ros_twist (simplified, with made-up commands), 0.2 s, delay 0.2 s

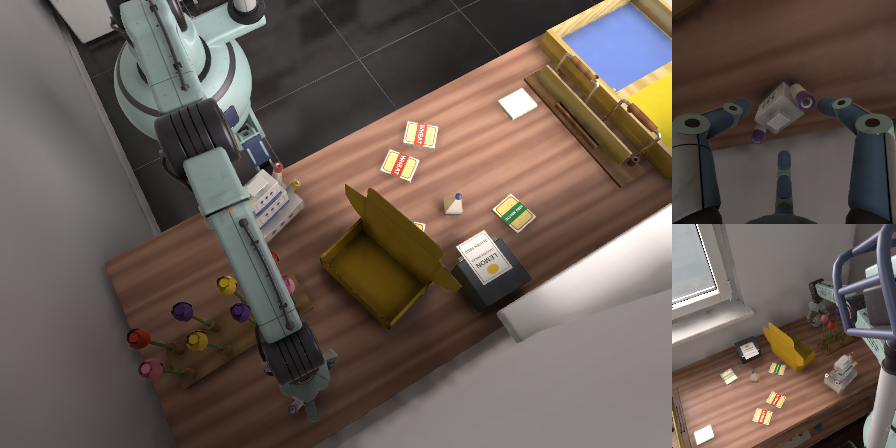R 706 -87 78, 14 -8 -99, 74 67 5, 86, tips 0 -51 146, 44 25 146, -44 26 146. Base. Camera 763 -21 1007, -32 15 -93, 51 86 -3

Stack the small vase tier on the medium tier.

twist: {linear: {x: 0.012, y: -0.005, z: -0.095}, angular: {x: 0.00, y: 0.00, z: 0.00}}
gripper: {position: 0.068}
thumb: {thumb_x: 0.000, thumb_y: 0.023, thumb_z: 0.000}
index: {index_x: -0.030, index_y: -0.018, index_z: 0.000}
middle: {middle_x: 0.032, middle_y: -0.017, middle_z: 0.000}
cmd_vel: {linear: {x: 0.000, y: 0.000}, angular: {z: 0.00}}
